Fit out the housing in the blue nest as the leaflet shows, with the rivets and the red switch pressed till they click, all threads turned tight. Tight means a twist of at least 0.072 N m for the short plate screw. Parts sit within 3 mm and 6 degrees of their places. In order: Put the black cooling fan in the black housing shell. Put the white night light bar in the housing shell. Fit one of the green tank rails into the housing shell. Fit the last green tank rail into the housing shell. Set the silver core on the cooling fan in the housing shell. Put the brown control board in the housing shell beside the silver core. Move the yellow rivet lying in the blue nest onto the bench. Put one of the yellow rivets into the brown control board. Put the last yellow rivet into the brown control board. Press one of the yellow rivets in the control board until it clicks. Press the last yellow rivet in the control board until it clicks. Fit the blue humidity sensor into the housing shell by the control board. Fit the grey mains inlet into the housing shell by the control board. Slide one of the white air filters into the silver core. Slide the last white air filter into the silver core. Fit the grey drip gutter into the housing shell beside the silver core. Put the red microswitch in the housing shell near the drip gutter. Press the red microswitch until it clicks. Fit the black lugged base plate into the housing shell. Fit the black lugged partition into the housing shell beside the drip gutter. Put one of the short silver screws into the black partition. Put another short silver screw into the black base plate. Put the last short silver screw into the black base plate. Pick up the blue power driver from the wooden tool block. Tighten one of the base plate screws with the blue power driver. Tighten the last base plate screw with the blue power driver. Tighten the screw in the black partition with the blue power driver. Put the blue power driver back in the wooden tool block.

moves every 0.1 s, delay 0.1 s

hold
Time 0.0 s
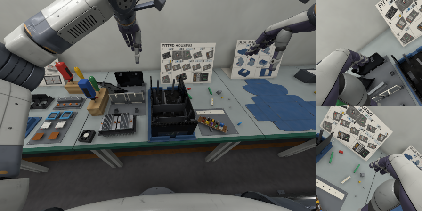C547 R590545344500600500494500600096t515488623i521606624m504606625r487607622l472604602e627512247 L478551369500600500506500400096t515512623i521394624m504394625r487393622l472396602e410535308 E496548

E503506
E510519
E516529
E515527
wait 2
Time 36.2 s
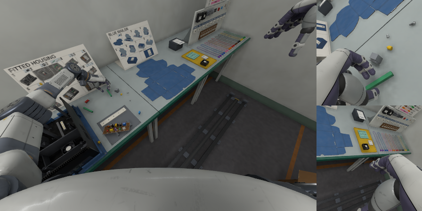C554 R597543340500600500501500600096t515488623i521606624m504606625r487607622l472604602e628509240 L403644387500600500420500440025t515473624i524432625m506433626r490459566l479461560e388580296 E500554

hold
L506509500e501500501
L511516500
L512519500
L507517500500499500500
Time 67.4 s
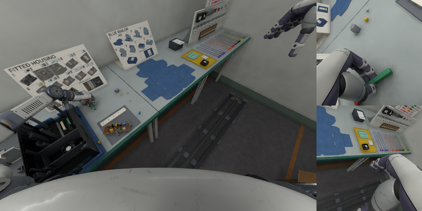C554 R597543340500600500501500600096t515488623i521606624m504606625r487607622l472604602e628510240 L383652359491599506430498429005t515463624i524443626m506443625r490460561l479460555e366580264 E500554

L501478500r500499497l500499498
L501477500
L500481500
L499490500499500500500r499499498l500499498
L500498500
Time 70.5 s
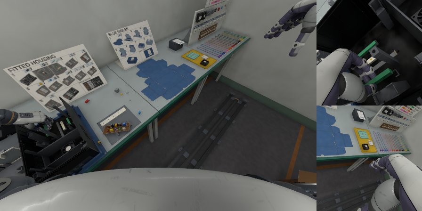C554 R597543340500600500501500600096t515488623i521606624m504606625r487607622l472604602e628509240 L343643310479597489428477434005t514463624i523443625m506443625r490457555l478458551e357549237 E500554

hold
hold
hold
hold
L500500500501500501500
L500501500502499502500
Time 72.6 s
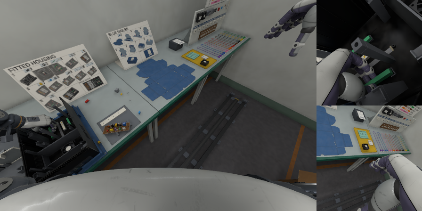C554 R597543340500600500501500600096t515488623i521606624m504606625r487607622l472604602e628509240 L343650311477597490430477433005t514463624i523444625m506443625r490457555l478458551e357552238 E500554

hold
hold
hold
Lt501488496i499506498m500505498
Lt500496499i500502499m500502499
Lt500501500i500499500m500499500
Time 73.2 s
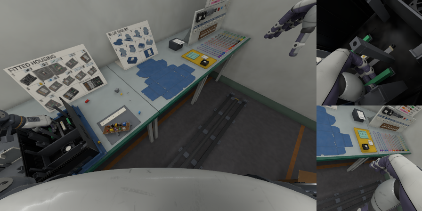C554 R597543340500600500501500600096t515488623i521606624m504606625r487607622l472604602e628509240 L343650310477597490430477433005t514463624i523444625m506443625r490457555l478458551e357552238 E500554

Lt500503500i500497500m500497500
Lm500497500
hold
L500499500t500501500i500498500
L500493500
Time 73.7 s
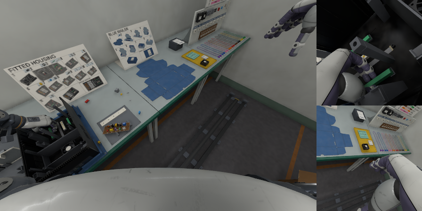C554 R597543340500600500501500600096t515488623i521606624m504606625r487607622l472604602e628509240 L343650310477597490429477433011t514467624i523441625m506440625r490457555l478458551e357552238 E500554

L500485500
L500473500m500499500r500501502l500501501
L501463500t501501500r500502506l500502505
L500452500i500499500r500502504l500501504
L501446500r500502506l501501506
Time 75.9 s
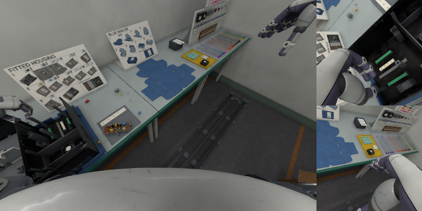C554 R590542341481598504505497600096t515488623i521606624m504606625r487607622l472604602e629511240 L343610311477597490430477433014t515468624i523438625m506439625r490460566l479461560e359538227 E500554

R468488504503509534500e506511495
R467483504502510538500e506512496
R467478504500511543500e507514496
R470472504497512547500e507515496
R475466505495513552500e507516496
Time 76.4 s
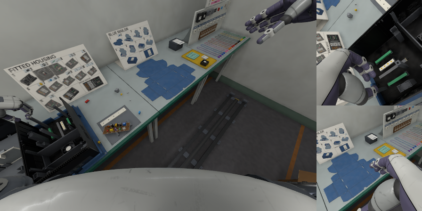C554 R574536344436576513520500598096t515488623i521606624m504606625r487607622l472604602e632516237 L343610311477597490430477433014t515468624i523438625m506439625r490460566l479461560e359538227 E500554

R482462505493513556500e507517496
R491460505490513560500e508520497
R501460506487512564500e508521498
R513463508484512566500e507521498
R525469510482511569500e506521499
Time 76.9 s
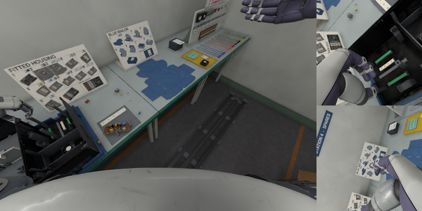C554 R563515347404497529526536590096t515488623i521606624m504606625r487607622l472604602e635525236 L343610311477597490430477433014t515468624i523438625m506439625r490460566l479461560e359538227 E500554

R534479511480510572500e506522500
R542494512478510574500e506524501
R546508511478509575500e506525501
R548526511476510576500
R544542508476510575500e504524504
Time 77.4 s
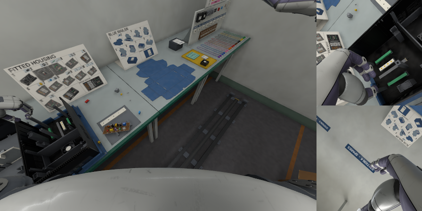C554 R583502354480424561465564568096t515488623i521606624m504606625r487607622l472604602e638535236 L343610311477597490429477433014t515468624i523438625m506439625r490460566l479461560e359538227 E500554

R537558504475512574500e504523504
R528570498475514572500
R521579492474517568500
R516578491473517557500
R512568493472514544500e500525512
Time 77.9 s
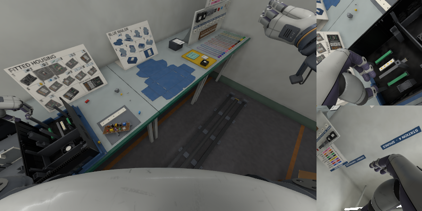C554 R603534355563489577425514564096t515488623i521606624m504606625r487607622l472604602e640547239 L343610311477597490430477433014t515468624i523438625m506439625r490460566l479461560e359538227 E500554

R504558496473508532500e499528516 Le500502499
R495550497473503527500e498524518
R485544495474500524500e497521520
R475538493474496522500e496518522
R469532490475494520500e495515523
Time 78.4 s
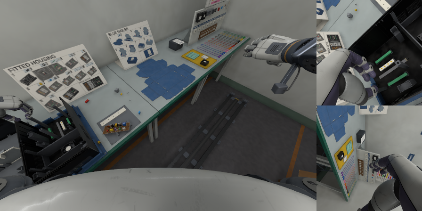C554 R603566351559559555430503571096t515488623i521606624m504606625r487607622l472604602e639558246 L343610311477597490430477433014t515468624i523438625m506439625r490460566l479461560e359538227 E500554

R465525488476491519500e494512523
R464519486477490517500e494510522 L500500500
R464513484479488515500e494507521
R465507483481488514500e494506520
R467502484483487512500e493504521
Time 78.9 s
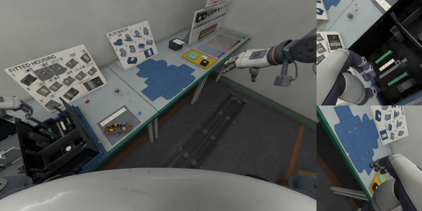C554 R585579344529591531419506558096t515488623i521606624m504606625r487607622l472604602e636564257 L343611311477597490430477433014t515468624i523438625m506439625r490460566l479461560e359538227 E500554

R471498484485487511500e493502519
R474496484486488509500e494501517
R478495485488489508500e495500514
R481494487490490506500e496499512
R485494489492492505500e495499512
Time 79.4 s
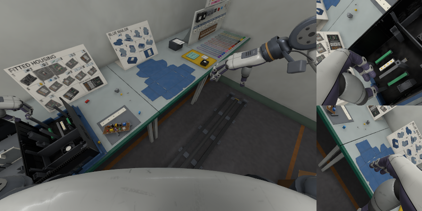C554 R570579335508599510407503538096t515488623i521606624m504606625r487607622l472604602e633565266 L343610311477597490430477433014t515468624i523438625m506439625r490460566l479461560e359538227 E500554

R488494491494493504500e497499508
R491496493495495503500
R495497496497497502500
R497499498498498501500
hold
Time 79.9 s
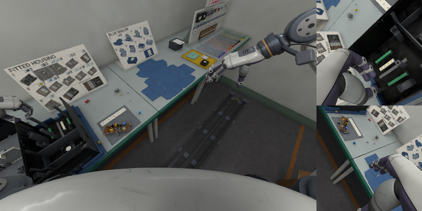C554 R564576331501600501404500527096t515488623i521606624m504606625r487607622l472604602e632565270 L343610311477597490430477433014t515468624i523438625m506439625r490460566l479461560e359538227 E500554

R500500500
hold
hold
L500491500
L500482500
L500472500
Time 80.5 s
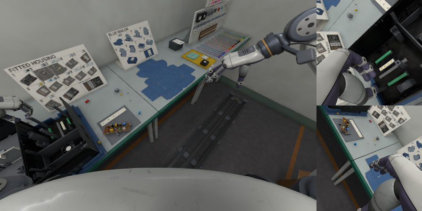C554 R564576331500600500404500526096t515488623i521606624m504606625r487607622l472604602e632565270 L343610311477597490429477433014t515468624i523438625m506439625r490460566l479461560e359538227 E500554

L500469500
L500472500
L499479500
L500489500
hold
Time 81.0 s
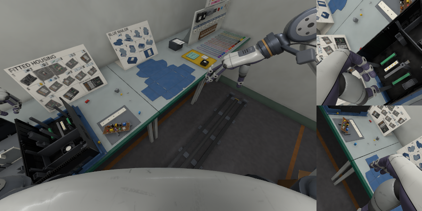C554 R564576331500600500404500526096t515488623i521606624m504606625r487607622l472604602e632565270 L343597311477597491430477433014t515468624i523438625m506439625r490460566l479461560e359536225 E500554

L500500500
hold
hold
B499501503
B497504511
B493508522
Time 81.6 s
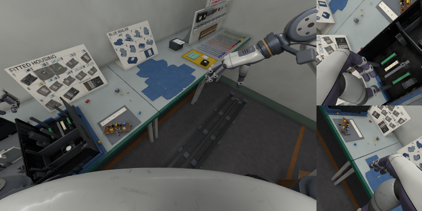C554 R564576331500600500404500526096t515488623i521606624m504606625r487607622l472604602e632565270 L343595310477597490430477433014t515468624i523438625m506438625r490460566l479461560e359536225 E500554

B488512535
B484517546
B482521556
B480525564
B479529571
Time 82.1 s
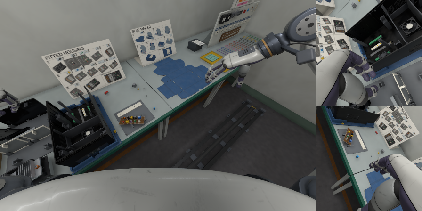C554 R564576331500600500404500526096t515488623i521606624m504606625r487607622l472604602e634565268 L343595311477597490430477433014t515468624i523438625m506438625r490460566l479461560e361536229 E500554

B478534577
B479536581
B480538583
B483539583
B486539580
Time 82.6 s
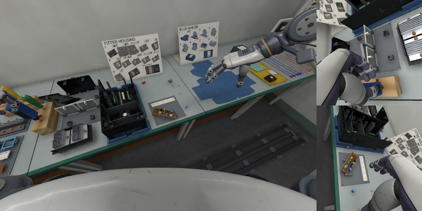C554 R564576331500600500404500526096t515488623i521606624m504606625r487607622l472604602e632565270 L343596310477597490430477433014t515468624i523438625m506438625r490460566l479461560e360536225 E500554

B489537576
B491534571
B494530562
B497526554
B498521544
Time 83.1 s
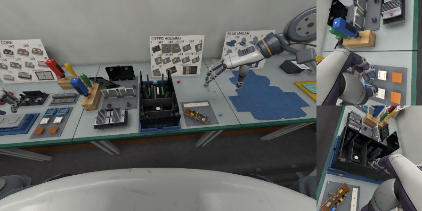C554 R564576331501600500404501526096t515488623i521606624m504606625r487607622l472604602e635565268 L343596311477597491429477433014t515468624i523438625m506438625r490460566l479461560e362536228 E500554

B499516533
B500510521
hold
hold
hold
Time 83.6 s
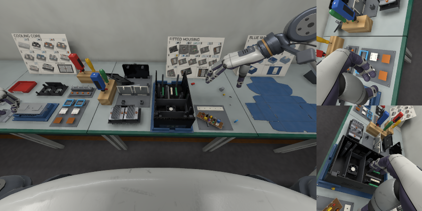C554 R564576331501600500404501526096t515488623i521606624m504606625r487607622l472604602e632565270 L343596311478597491429477433014t515468624i523438625m506438625r490460566l479461560e360536225 E500554

hold
hold
hold
hold
Ri501500500r500492501l500498501
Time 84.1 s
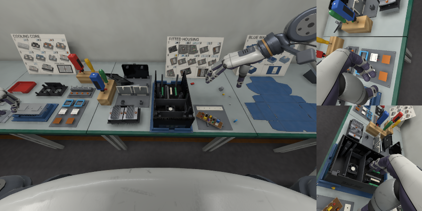C554 R564576331500600500404500526096t515488623i521606624m504606625r487607622l472604602e632565270 L343596311477597490429477433014t515468624i523438625m506438625r490460566l479461560e360536225 E500554

Ri502500500m501500500r500462496l502480507
Ri502500500m502500500r502437471l505449498
Rr502448450l507439471
Rr502475452l505460452
Rr501496474l502487463
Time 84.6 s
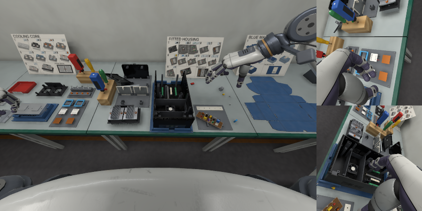C554 R564576331500600500404500526096t515488623i523606624m506606625r489541582l478542588e632565270 L343596311477597490430477433014t515468624i523438625m506438625r490460566l479461560e360536225 E500554

Rl500501486
Rl501500497
R494503501t500511501i500485501m500488500r500500499l500501497 L506502501500501499500t500513500i501487500m500487500
R484507502500499500500t500512501 L518505503501504498500t500521500i501479500m500480500
R470514503500497501500t500514501i501488500m500488500 L532510507501508497500m500482500
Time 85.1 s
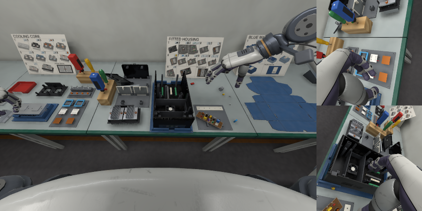C554 R563577331500600500404500526089t515494624i523596626m506599625r490540567l479539561e631565270 L345596311478597491429477434028t515474624i524431625m506431625r490460566l479461560e359536225 E500554

R459519504500496501500t500512500i501490500m500488500 L544514509502510495500t500510500i500491500
R451523505500496502500t500511500i500495500m500488500 L552517511502512494500
R448523505501496502500t500505500i500495500m500495500 L555517511502513494500
R447523504501496502500t499500500i499500500 L555518511502513494500
R447524505501495501500t500508500i500495500m500496500r500501499l501500499 L556518511502513493500
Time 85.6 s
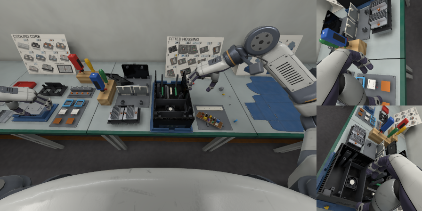C554 R544586333498600500402498521060t515509624i524585625m506584625r490540566l478539560e623573282 L365602315484599497417484446056t515489624i524418625m506418625r490460566l479461560e359538227 E500554

R447524505500496502500t500502500i500498500m500497500r500501500l501500500 L555518511502513493500
R447524505500496502500t501511499i500494500m500494499r500500499l500500499 L556518511501513493500
R448523505501496502500t500498500i500501500m501500500r500500501l500499500e467514524 L556517512501513493500
R447524505501495502500r500500501e465513523 L556517512501513493500
R447524505501496502500r500500501 L556517512500513493500
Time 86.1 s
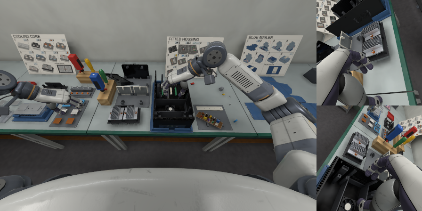C554 R515599336496600500401496512051t515515624i523581626m506581625r490540566l479539559e608581296 L397612321496600501405497468056t515489624i524418625m506418625r490460566l479461560e357548237 E500554

R447524505500496502500m500501500 L556518511500513493500
R447524505500496502500r500500499 L555518511500513493500
R448523506501495502500 L552517511500513494500
R447524505501495502500 L547514510500511495500
R447524505501496502500 L536511508500508496500
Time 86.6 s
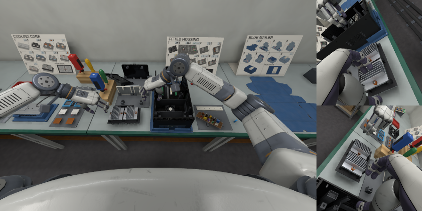C554 R488611338493600500400493504056t515511625i524582625m507582625r490540566l479539559e588588306 L424621327507600501401507490056t515489624i524418625m506418625r490460566l479461560e360565254 E500554

R449523505501496502500 L522507505500505497500
R451521505501496502500
R458519504500497502500
R467515503500498502500
R479510502 L500500500
